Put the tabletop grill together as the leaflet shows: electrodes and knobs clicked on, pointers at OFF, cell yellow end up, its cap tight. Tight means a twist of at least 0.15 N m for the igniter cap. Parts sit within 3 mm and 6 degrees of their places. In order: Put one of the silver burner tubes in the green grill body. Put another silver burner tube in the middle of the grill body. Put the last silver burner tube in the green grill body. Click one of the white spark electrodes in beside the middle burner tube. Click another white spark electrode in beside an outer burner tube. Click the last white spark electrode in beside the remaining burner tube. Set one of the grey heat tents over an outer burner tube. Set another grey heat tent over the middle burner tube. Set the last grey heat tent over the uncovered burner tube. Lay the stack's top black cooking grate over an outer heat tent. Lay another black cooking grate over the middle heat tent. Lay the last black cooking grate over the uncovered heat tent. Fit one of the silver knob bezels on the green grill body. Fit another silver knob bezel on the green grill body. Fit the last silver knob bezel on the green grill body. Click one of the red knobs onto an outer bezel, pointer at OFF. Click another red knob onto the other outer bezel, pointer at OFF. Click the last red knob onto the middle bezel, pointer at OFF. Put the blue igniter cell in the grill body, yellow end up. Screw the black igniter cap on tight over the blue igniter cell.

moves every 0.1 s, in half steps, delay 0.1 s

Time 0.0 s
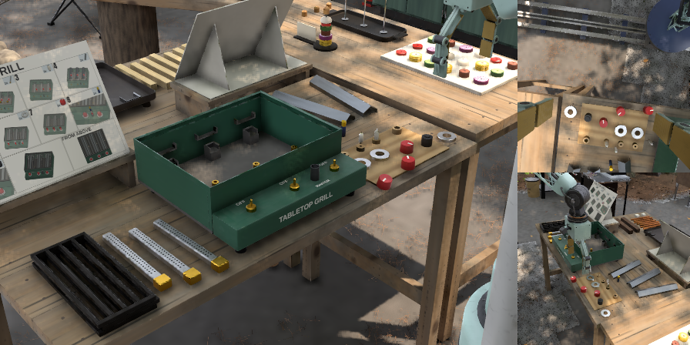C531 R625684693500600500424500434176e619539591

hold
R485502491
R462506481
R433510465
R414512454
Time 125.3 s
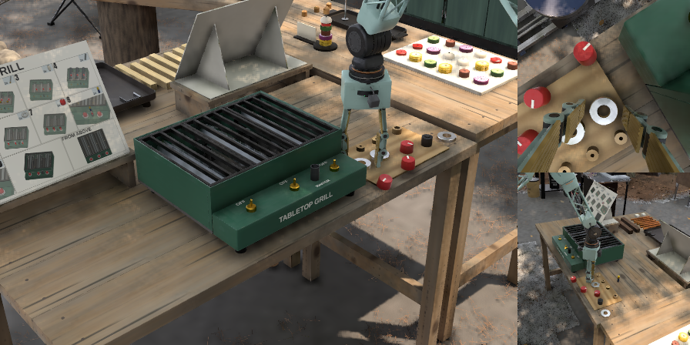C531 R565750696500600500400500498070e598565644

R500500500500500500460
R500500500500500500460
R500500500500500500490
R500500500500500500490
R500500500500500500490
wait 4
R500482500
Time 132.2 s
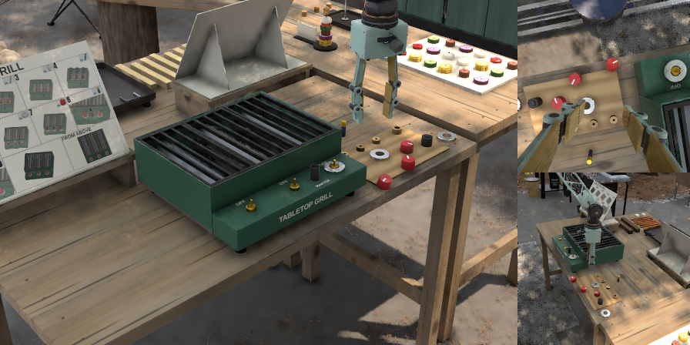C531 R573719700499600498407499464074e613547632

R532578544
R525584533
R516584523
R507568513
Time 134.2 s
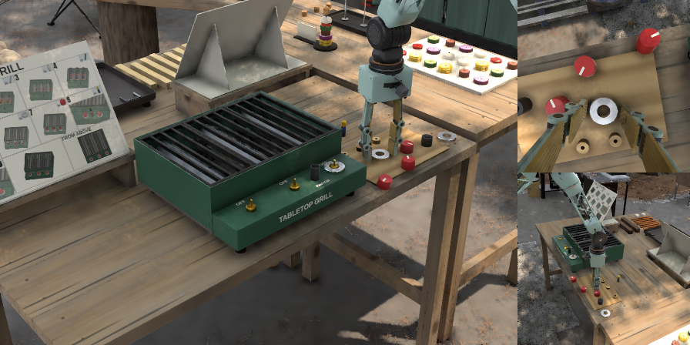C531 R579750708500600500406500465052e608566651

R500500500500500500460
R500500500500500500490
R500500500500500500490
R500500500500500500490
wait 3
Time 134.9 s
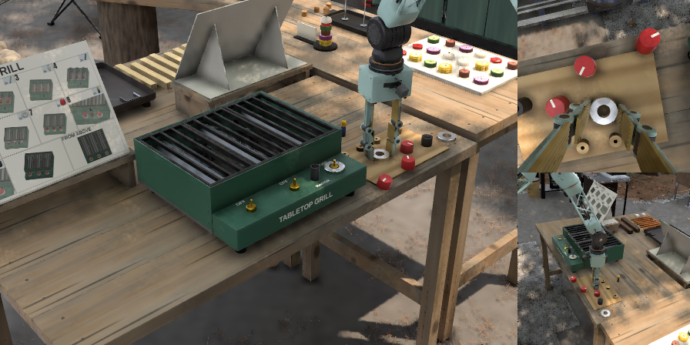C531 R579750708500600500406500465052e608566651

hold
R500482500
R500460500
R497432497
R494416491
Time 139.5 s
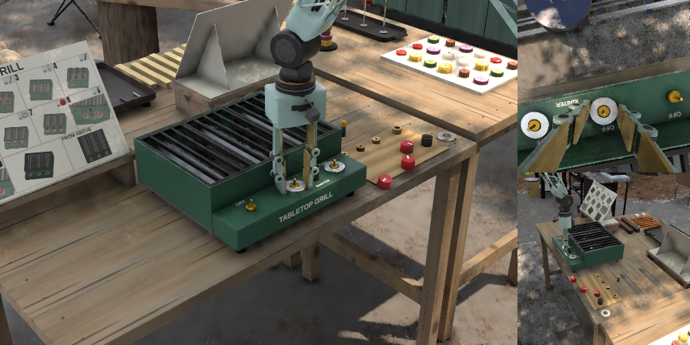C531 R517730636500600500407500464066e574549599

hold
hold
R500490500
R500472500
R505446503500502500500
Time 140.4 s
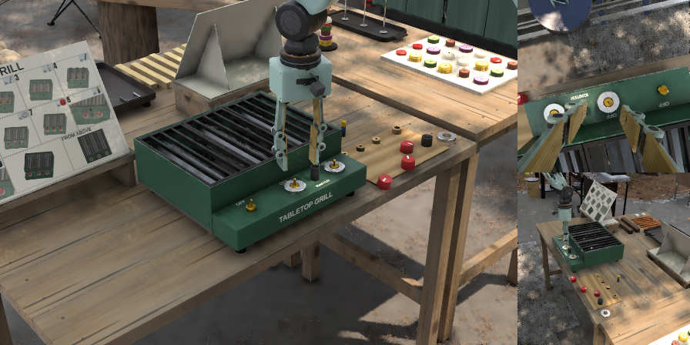C531 R521713638499600501406499466066e583541595

R561448555498512499500
R570468563498514499500
R577482569500514498500
R580494571501514498500
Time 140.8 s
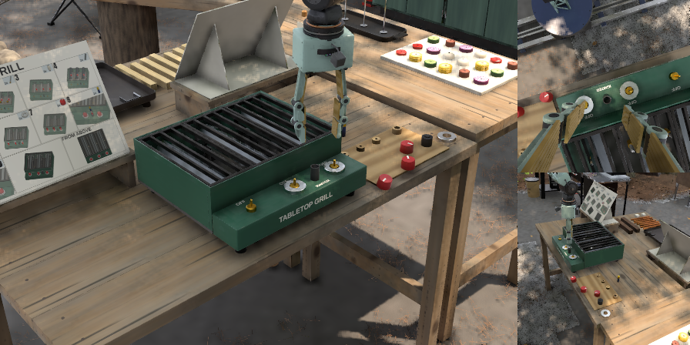C531 R536702652498600499403498476074e599533598

R580504573501514496500
R582510572501514496500
R580514573501516498500
R580520573501516498500
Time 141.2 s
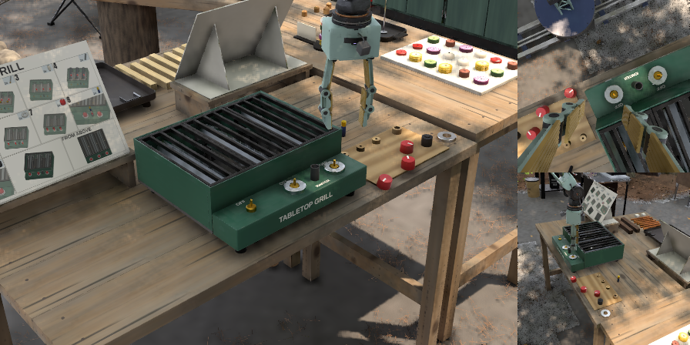C531 R554704667498600499401498487074e608533607

R580524573503514497500
R580528571503514495500
R579528569503514497500
R578532571503514497500
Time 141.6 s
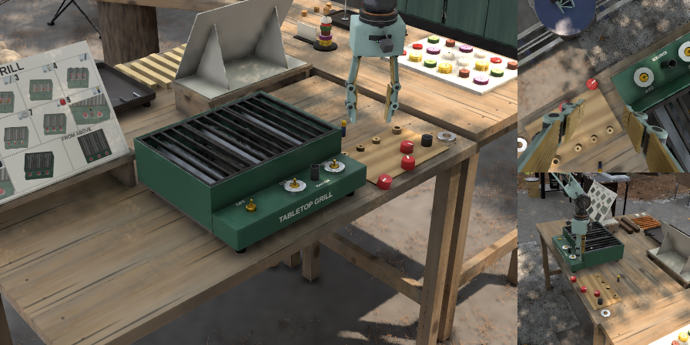C531 R570709682499600499400499497074e615536618

R580534571503516497500
R577534569503516497500
R577534567503514497500
R577534569503514497500
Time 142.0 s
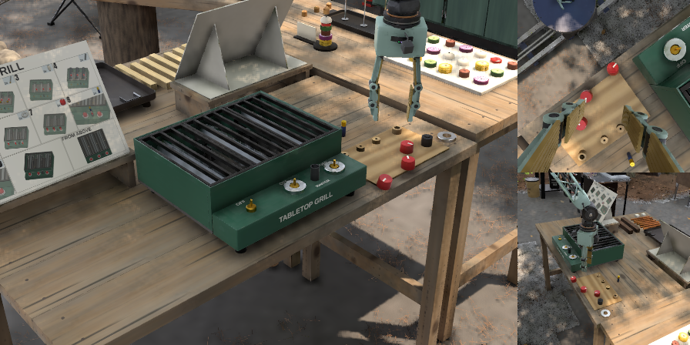C531 R587716697499600499400499508074e622542629

R578536571503514497500
R579538569501514498500
R577538569503514497500
R577540569503516497500
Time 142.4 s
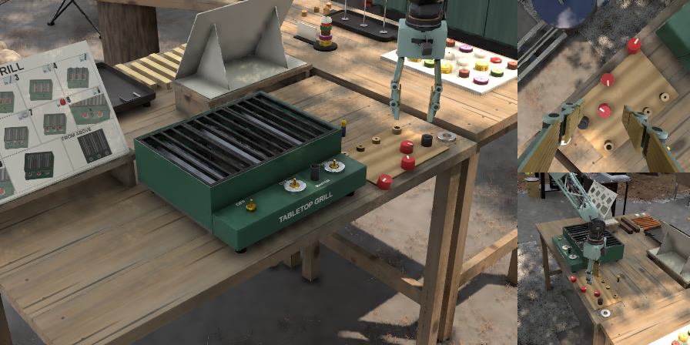C531 R604724712499600498402499519074e630549642

R577540567503516497500
R577544567503514497500
R574546566504512499500
R570550563504510499500
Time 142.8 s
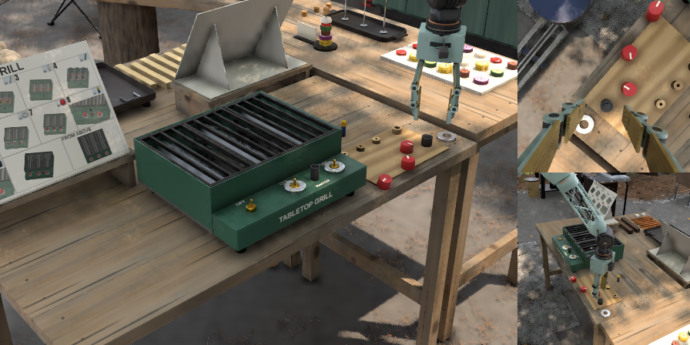C531 R620732726499600498404499529074e638557654

R564552558503506497500
R549548545503504497500
R532542527
R516530513
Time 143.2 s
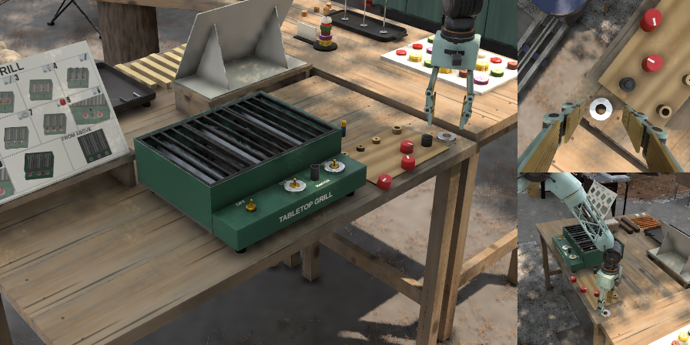C531 R630741735499600498405500533074e644565662

hold
hold
R500500500
R500502500502500500500
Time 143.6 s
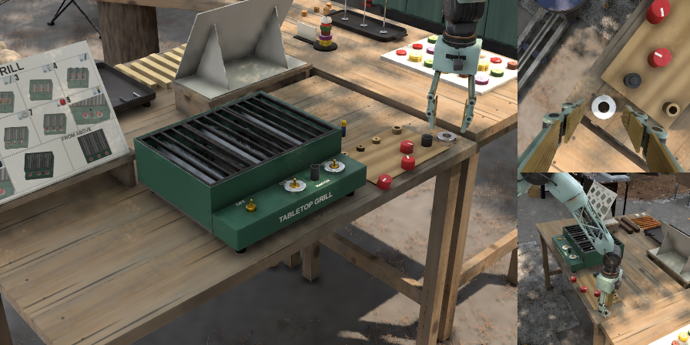C531 R631744736500600499405500532074e644567664

hold
hold
R499518502
R499534502
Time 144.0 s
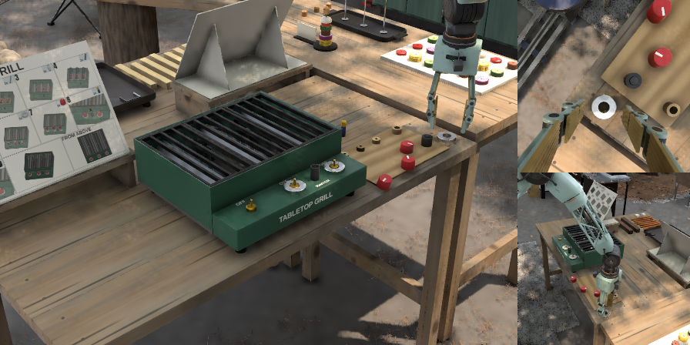C531 R631744736500600500405500533074e644567664

R500540500
R501528498
R500514500
hold
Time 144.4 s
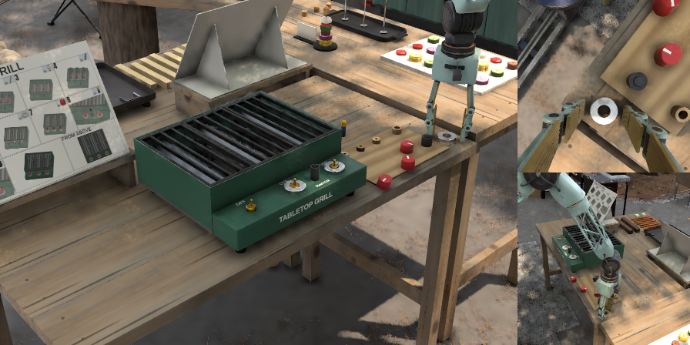C531 R631751736500600500405500532074e644572667

hold
R500498500502500500460
R500500500500500500460
R500500500500500500460
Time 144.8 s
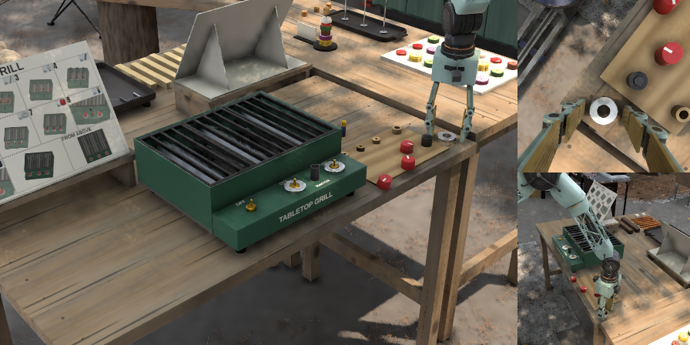C531 R631751736500600500405500533074e643572667

hold
R500500500500500500460
R500500500500500500460
R500500500500500500490
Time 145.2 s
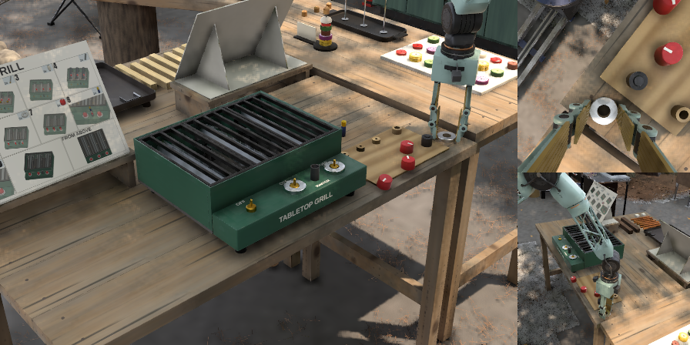C531 R631752736500600500405500533053e643572667

R500500498500500500490
R500500500500500500490
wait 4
R500482498
R497460497
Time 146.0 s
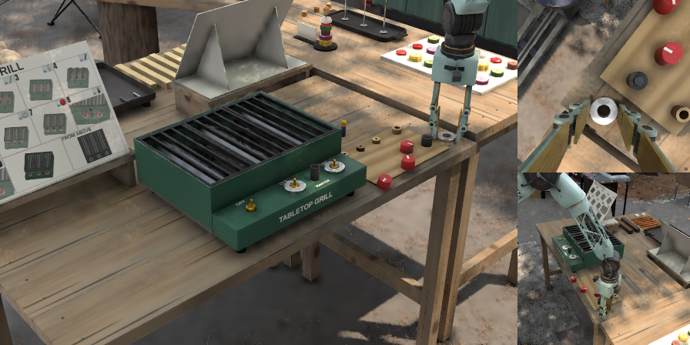C531 R631752736500600500405500533053e643572667

R489434490
R477422481500498500500
R460418465498496499500
R447424452498494499500
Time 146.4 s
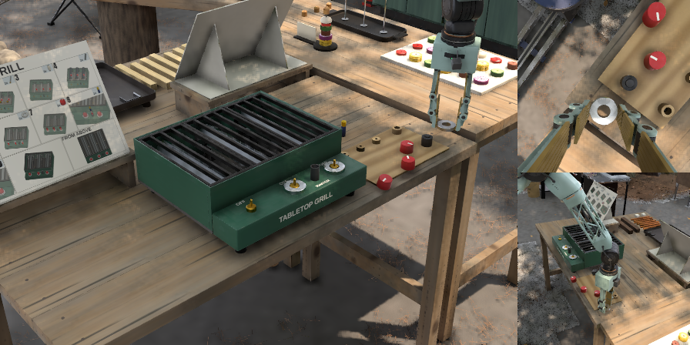C531 R628737733500600501405499532053e642560657

R434436442498490499500
R428446436496488499500
R423454433496488501500
R423462431496488501500
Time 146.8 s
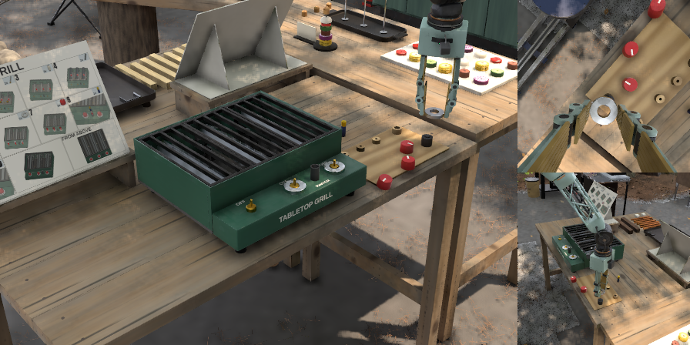C531 R613724720501600502403500525053e633549643

R420468429496486501500
R418470430496486501500
R420476429496488501500
R418478428497488503500
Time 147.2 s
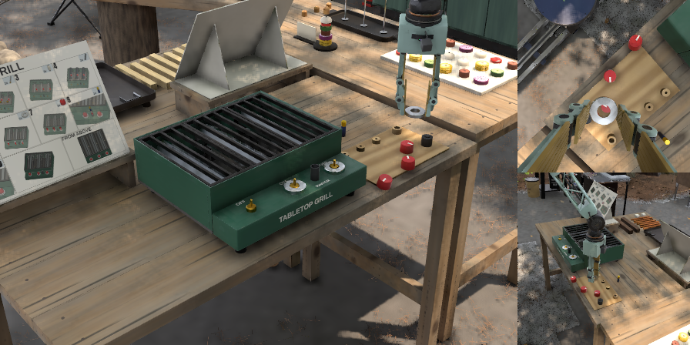C531 R599717707501600502401501516053e627544634

R418480428497488503500
R418482428497486503500
R417484426497486503500
R415488426497488503500
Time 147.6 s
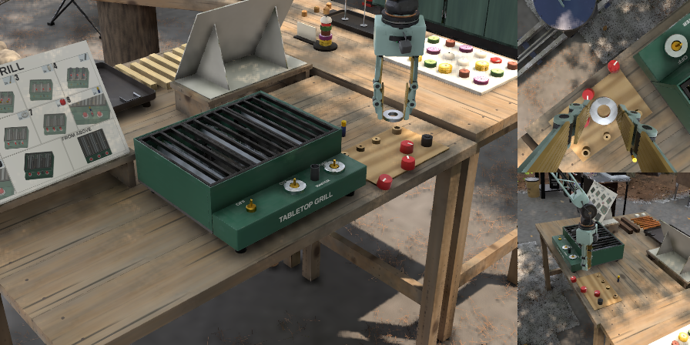C531 R581713692501600502400501507053e618539623

R415486426496488501500
R416488428496486501500
R415492426497486503500
R415492426497488503500
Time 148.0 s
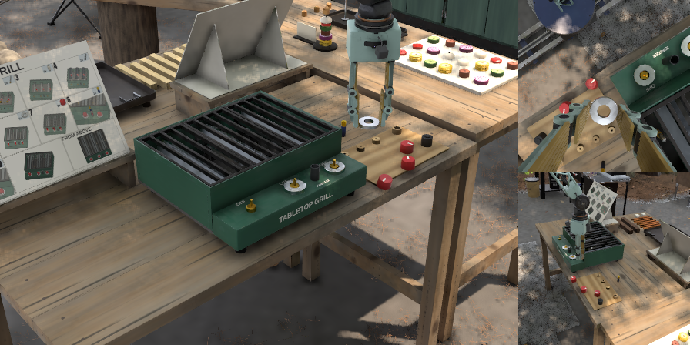C531 R563710676502600502400502497053e609536613

R415492426497488503500
R415494426497488503500
R417496426497486503500
R415496426497486503500
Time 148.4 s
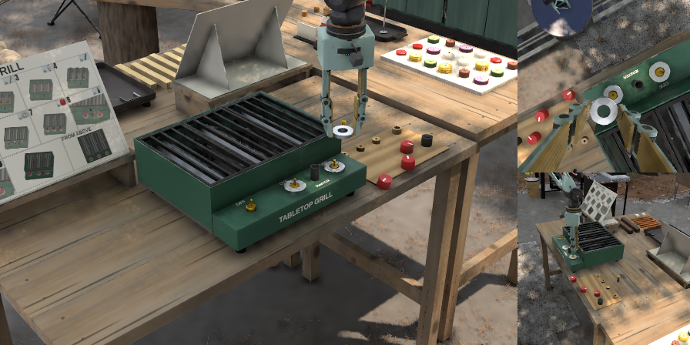C531 R543708659501600502401501487053e598535602

R415496426497488503500
R415498426497488503500
R415502426497486503500
R413504425497486503500
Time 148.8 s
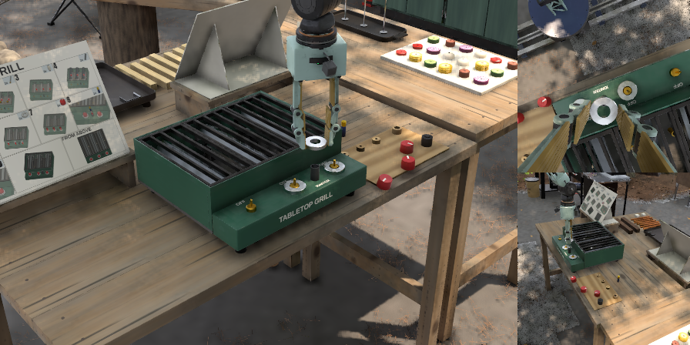C531 R526707643501600501403501477053e589537593

R415508426497488503500
R415512426497488503500
R415518426497490503500
R418526430497492503500
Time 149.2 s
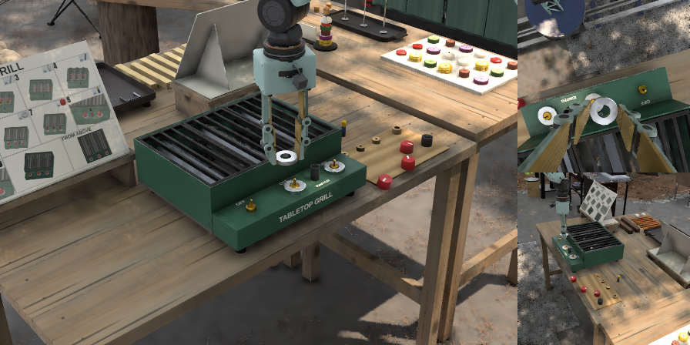C531 R507708627501600501405502468053e578541586

R429538438499494502500
R440548449499494504500
R461550467
R482542484
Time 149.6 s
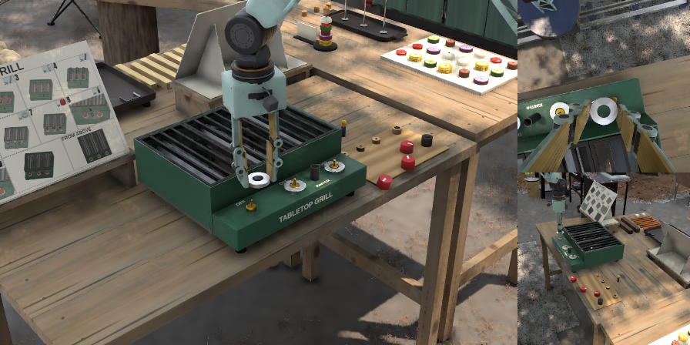C531 R493717615502600501407502464053e566548581

R495524495
hold
R500500502
hold
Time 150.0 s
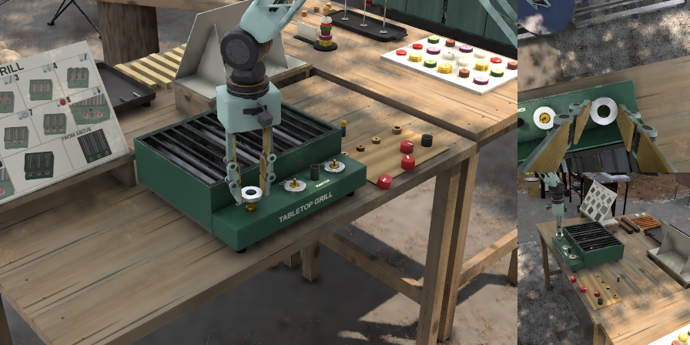C531 R492721614500600500407500464053e565549582

hold
hold
R500518500
R500536500
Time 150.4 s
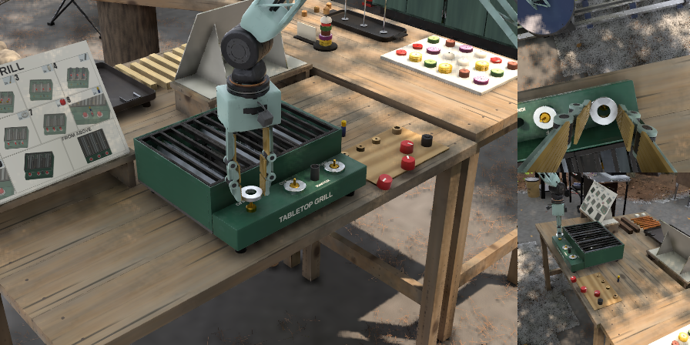C531 R492721614500600500407500464053e564550582

R498540500
R500530498
R500522498
R500522500500500500500
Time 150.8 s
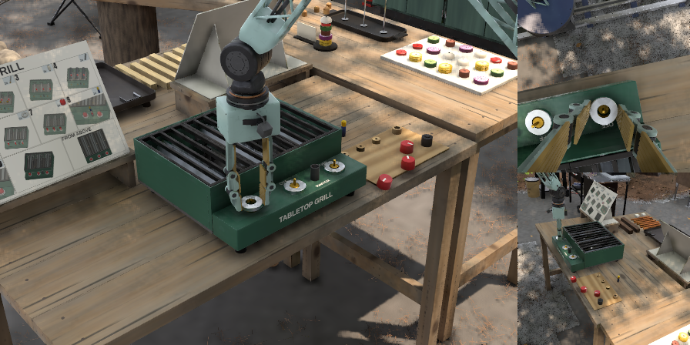C531 R492729614500600500407500464053e561554584

hold
hold
R500502500500500500515
R500502500500500500513
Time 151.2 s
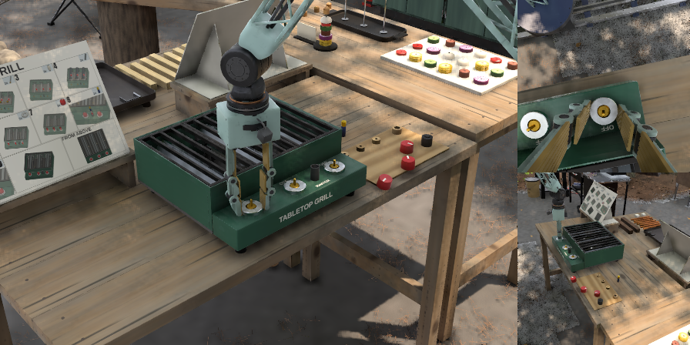C531 R492730614500600500407500464053e560555584

hold
hold
R500498500
R502478501
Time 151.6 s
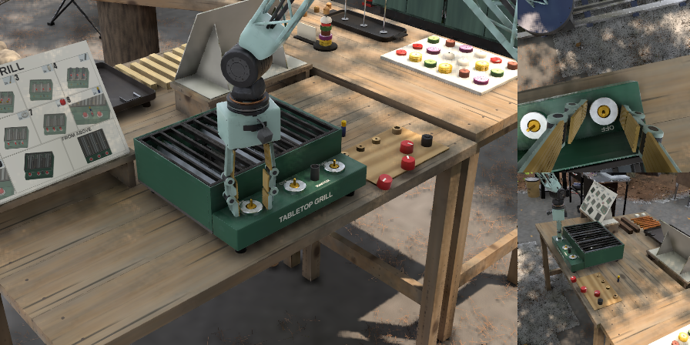C531 R492731614500600500407500464066e560555584

R505456503
R516442513
R529444526
R551452539
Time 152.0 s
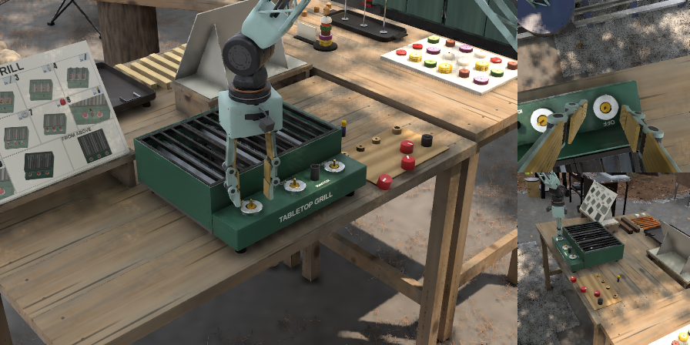C531 R494721615500600500407500464066e567548584

R566460549500500500491
R579474560
R585484567500502498500
R587494569
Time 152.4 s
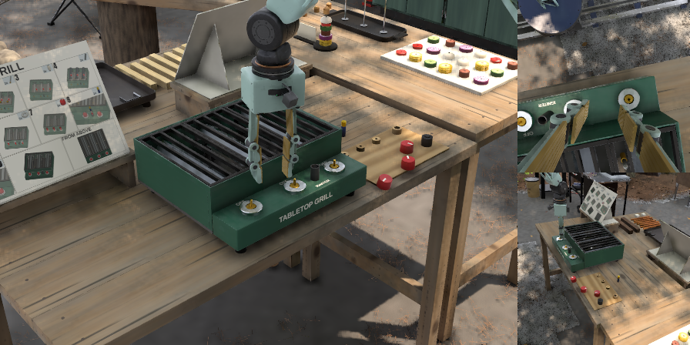C531 R509714627499600500407499464057e580541589

R587498569
R589502568
R590508570
R589510568
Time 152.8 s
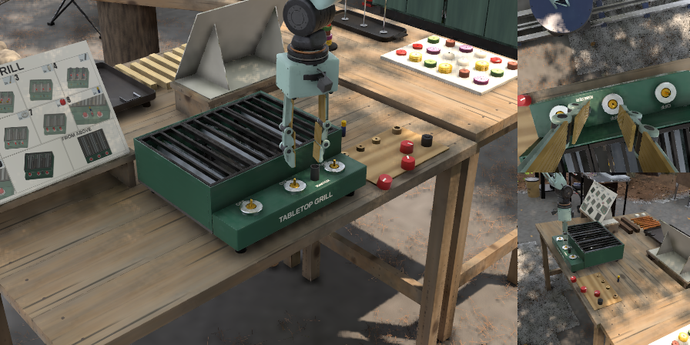C531 R526713639498600499406498465057e588538596

R589510568
R589512568
R589514568
R587518569
